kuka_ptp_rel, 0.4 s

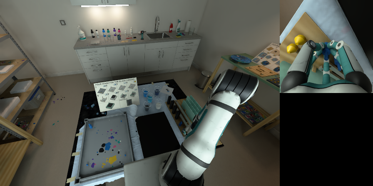R joints 52 40 126 0 13 -48, 300 -308 41, 0 0 -100, 100 -7 0, 19, tips 0 -16 146, 16 -5 146, 11 14 147, -10 15 146, -17 -5 147. Torso joints 724. Base. Camera 21 166 915, 70 -16 -70, -23 -97 0

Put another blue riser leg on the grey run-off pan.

PTP_REL {A1 -0.75, A2 -5.02, A3 2.30, A4 -0.02, A5 2.72, A6 0.77}
GRIP(3.7)
